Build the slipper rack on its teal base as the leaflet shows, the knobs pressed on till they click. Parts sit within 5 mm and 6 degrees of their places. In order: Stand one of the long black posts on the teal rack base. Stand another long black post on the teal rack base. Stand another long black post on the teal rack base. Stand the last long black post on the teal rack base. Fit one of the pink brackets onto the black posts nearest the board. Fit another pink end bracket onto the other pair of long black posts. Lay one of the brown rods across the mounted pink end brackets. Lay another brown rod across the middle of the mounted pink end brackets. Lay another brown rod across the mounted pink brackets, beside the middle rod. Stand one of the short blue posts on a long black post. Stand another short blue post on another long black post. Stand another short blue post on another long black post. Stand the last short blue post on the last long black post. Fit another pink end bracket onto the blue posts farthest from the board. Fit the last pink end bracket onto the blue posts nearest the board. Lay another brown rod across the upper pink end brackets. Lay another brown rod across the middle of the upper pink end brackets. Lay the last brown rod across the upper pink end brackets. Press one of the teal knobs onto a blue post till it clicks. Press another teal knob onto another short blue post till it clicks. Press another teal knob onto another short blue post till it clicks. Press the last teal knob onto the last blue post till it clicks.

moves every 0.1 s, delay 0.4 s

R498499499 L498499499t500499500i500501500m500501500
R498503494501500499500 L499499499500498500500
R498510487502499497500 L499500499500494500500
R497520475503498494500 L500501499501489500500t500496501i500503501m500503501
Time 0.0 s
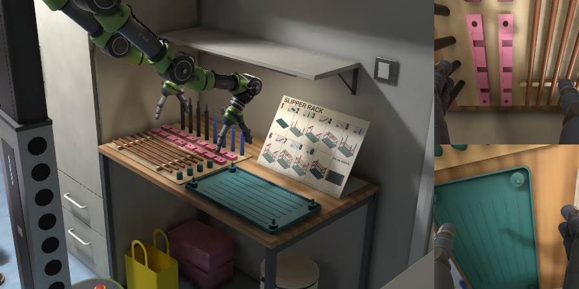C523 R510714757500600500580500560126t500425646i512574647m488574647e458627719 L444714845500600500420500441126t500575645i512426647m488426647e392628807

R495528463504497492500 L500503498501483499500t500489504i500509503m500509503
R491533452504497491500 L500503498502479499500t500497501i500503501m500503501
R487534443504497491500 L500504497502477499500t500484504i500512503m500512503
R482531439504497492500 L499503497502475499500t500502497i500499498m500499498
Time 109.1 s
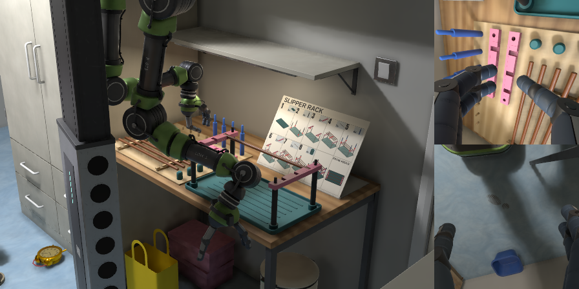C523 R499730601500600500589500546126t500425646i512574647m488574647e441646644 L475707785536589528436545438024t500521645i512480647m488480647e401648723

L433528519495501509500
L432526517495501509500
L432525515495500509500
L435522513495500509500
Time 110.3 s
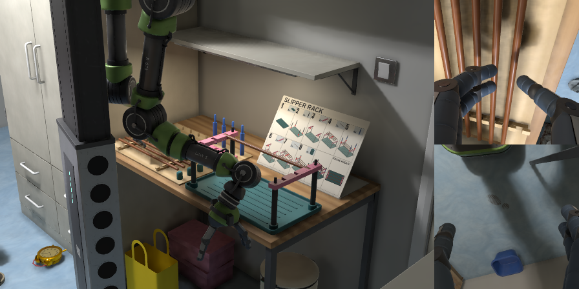C523 R499730601500600500589500546126t500425646i512574647m488574647e441646644 L420731801514598513427519434024t500521645i512480647m488480647e410648724

hold
hold
L500500499
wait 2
L501506500t500499500i500501500m500501500
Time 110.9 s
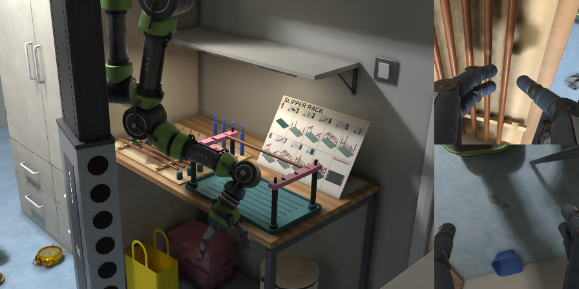C523 R499730601500600500589500546126t500425646i512574647m488574647e441646644 L418731801513598512427518434024t500521645i512480647m488480647e410648725

L502513502499501500500t500501500
L503521503t500497499i500504499m500503499
L503524503t500497500i500504500m500503500
L503523503t500496500i500505500m500505500
L503519501t500497500i500505500
L502513501t500496500i500505500m500505500
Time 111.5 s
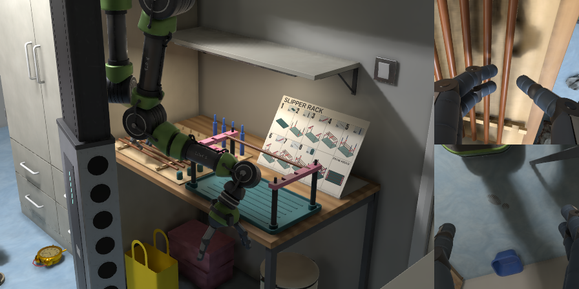C523 R499730601500600500589500546126t500425646i512574647m488574647e441646644 L418735802513598512427517434023t500521645i512481647m488481646e411649726

Lt500496500i500505500m500505500
Li500505500m500505500
Li500501500m500505500
Lt500499500i500502499m500501500
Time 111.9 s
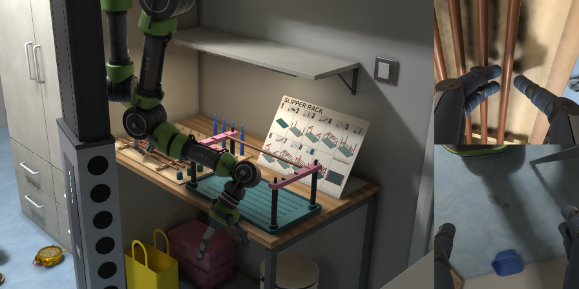C523 R499730601500600500589500546126t500425646i512574647m488574647e441646644 L419741802513599511427517434014t500517645i512487647m488486647e411649730

Lt500495498i500505498m500503498
Lt500490496i500509497m500507497
Lt500487495i500510496m500509496
L499498499t500488495i500510496
L500490499m500509496
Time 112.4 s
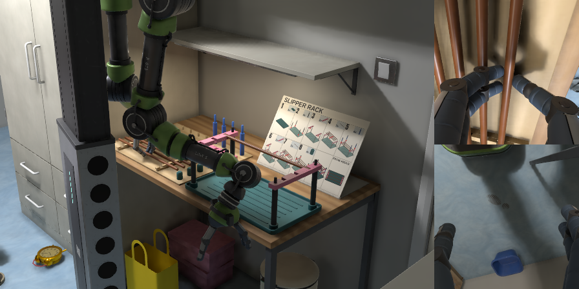C523 R499730601500600500589500546126t500425646i512574647m488574647e441646644 L420742803513598511427517434009t500515645i512489647m488489647e411649730

L502481499
L510474500501499496500
L520470500502498492500
L533466499502497487500
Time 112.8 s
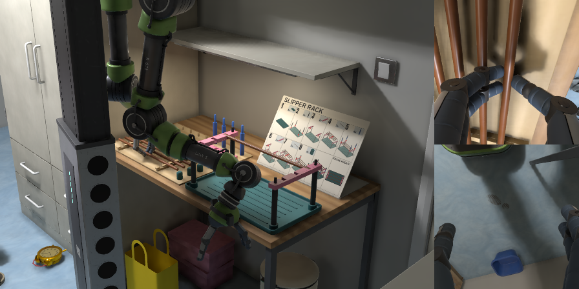C523 R499730601500600500589500546126t500425646i512574647m488574647e441646644 L419742802513598511427517434007t500513645i512489647m488489646e411649730

L543461497502497484500
L551458496502496482500
L556457494502497481500
L558457490502497482500
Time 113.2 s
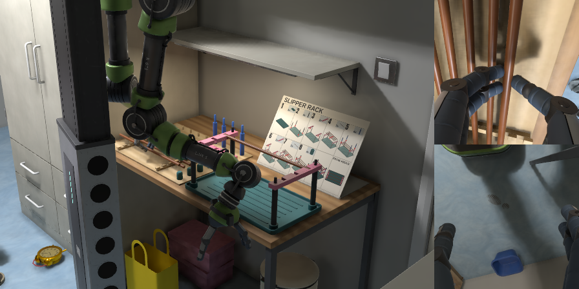C523 R499730601500600500589500546126t500425646i512574647m488574647e441646644 L423734803517598513428521433007t500513645i512490647m488489646e410649726

L560458487502497483500
L561461483502498485500
L561464479501498488500
L562467474502499491500
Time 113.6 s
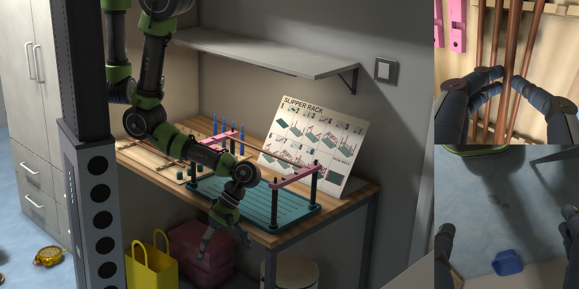C523 R499730601500600500589500546126t500425646i512574647m488574647e441646644 L439722802534593516436535432007t500513645i512490647m488489646e409648722

L562471469
L561475463502500497500
L560478458502500499500
L558480454502501500500
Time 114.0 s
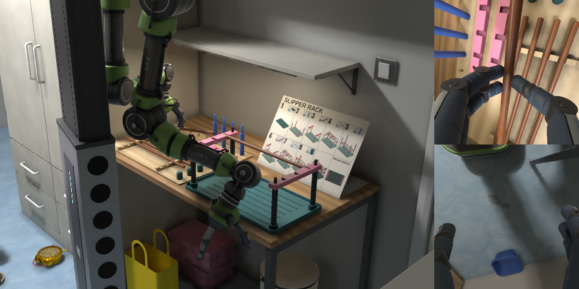C523 R499730601500600500589500546126t500425646i512574647m488574647e441646644 L459709797546586519444546431007t500513645i512490647m488489646e405648720

L556482450502501501500
L552484447502501502500
L549486443502501502500
L546488440503501502500
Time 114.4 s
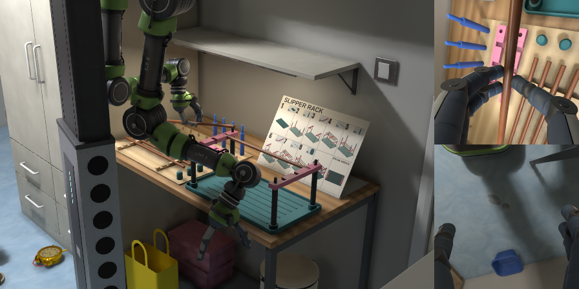C523 R499730601500600500589500546126t500425646i512574647m488574647e441646644 L478702786548585522445549432007t500513645i512490647m488489646e402648723

L543490437503501502500
L540492434503501503500
L537494432503501503500
L535496431504501503500
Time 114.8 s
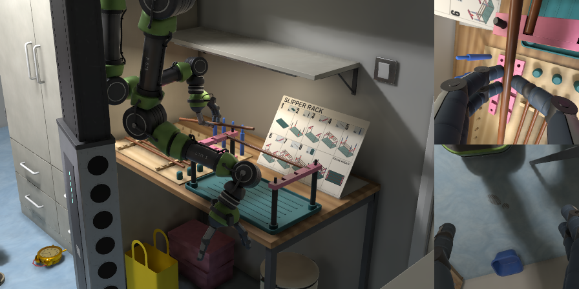C523 R499730601500600500589500546126t500425646i512574647m488574647e441646644 L494697770546585524444549434007t500513645i512490647m488489646e403648728

L534499431504501503500
L533502430504501504500
L532504431504501504500
L529506434504501505500
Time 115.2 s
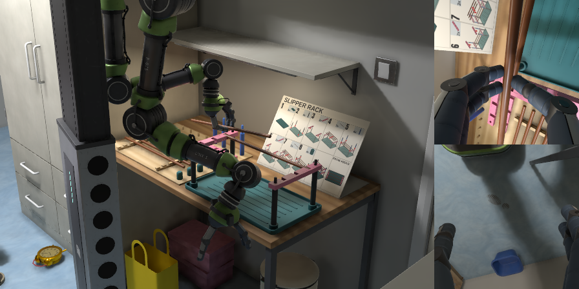C523 R499730601500600500589500546126t500425646i512574647m488574647e441646644 L507694750544586527441550436007t500513645i512490647m488489646e409649732

L525506441504501504500
L519506452503501504500i500511495
L513505465502501503500
L507503479
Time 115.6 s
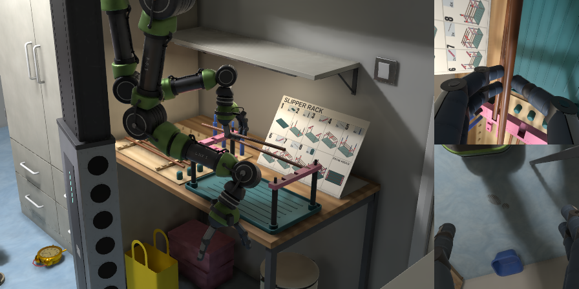C523 R499730601500600500589500546126t500425646i512574647m488574647e441646644 L517695729540586531439550439007t500513645i512490647m488489646e422648731

hold
hold
hold
hold
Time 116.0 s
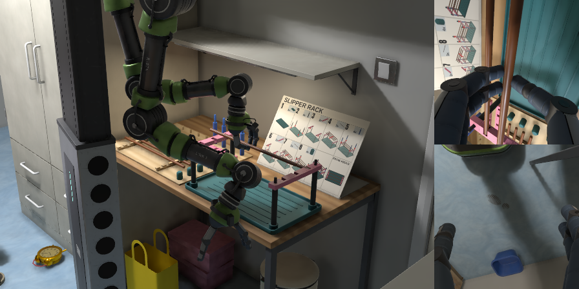C523 R500730601500600500589500546126t500425646i512574647m488574647e441646644 L524697714537587534436550441007t500513645i512490647m488489646e431646727

L499499500
L499500500
L499505500500500499500
L499511501500500498500
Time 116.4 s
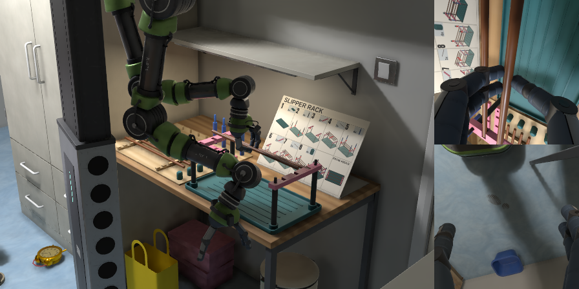C523 R499730601500600500589500546126t500425646i512574647m488574647e441646644 L524697713536587534436549441007t500513645i512490647m488489646e432646727

L498515501
L498515501
L498515501
L499514500
L499510500
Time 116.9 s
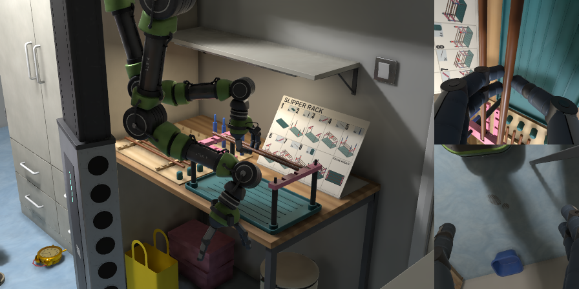C523 R500730601500600500589500546126t500425646i512574647m488574647e441646644 L524700713537587534436550441007t500513645i512490647m488489646e431646727

L499506500
hold
hold
hold
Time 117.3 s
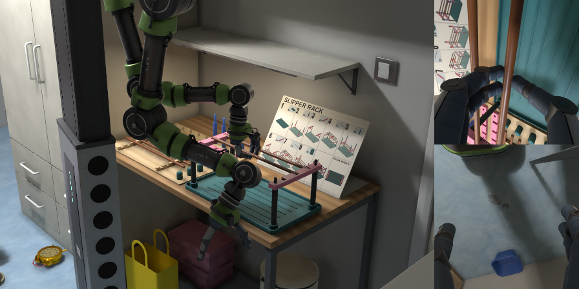C523 R499730601500600500589500546126t500425646i512574647m488574647e441646644 L524705713538586534436550441007t500513645i512490647m488489646e431647727

L499500500t500495498i500505498m500505498
L500499500t500501500i500501500m500501500
Lt500502500i500499500m500499500
Lt500503500i500497500m500497500
L499500500t500503500i500496500m500496500
Lt500503500i500496500m500496500
Li500495500m500495500
hold
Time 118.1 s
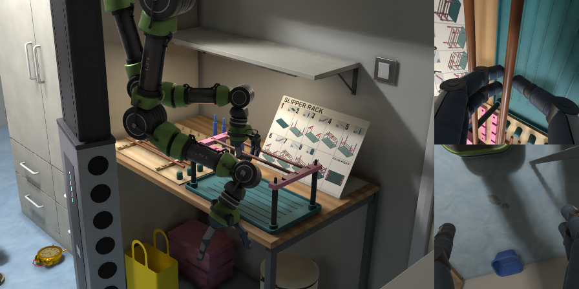C523 R499730601500600500589500546126t500425646i512574647m488574647e441646644 L525705713538586534437550441011t500516645i512488647m488488647e431646727

Lt500501501
hold
L498499500i500499500
hold
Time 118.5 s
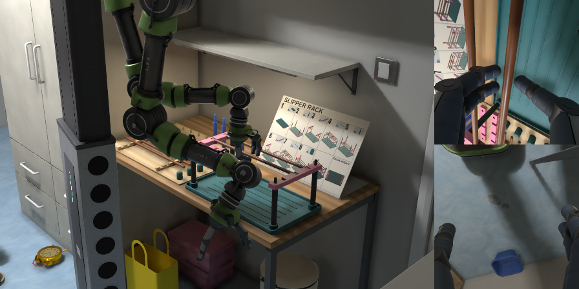C523 R499730601500600500589500546126t500425646i512574647m488574647e441646644 L525705713538586534437550441019t500519645i512483647m488482646e431646727

hold
L494491497t500501500i500499500m500499500
L491483495t500502500i500498500m500498500
L487478498
L484477506500500499500
L480480520500500498500
L476482533500500497500
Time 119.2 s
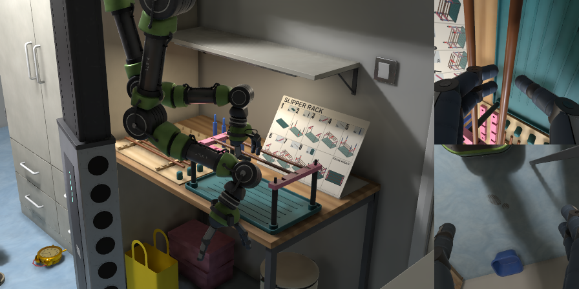C523 R500730601500600500589500546126t500425646i512574647m488574647e441646644 L524703712538586534437550441022t500520646i512481647m488481647e430647727

L472484546500499497500
L467486556500499497500
L465489562500499497500
L463492564
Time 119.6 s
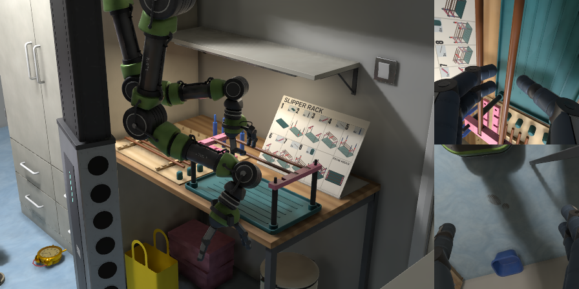C523 R500730601500600500589500546126t500425646i512574647m488574647e441646644 L518697716539586533437551441024t500521646i512480647m488480647e424648729

L462495565501499498500
L462499564
L461503564
L461508563500500500500
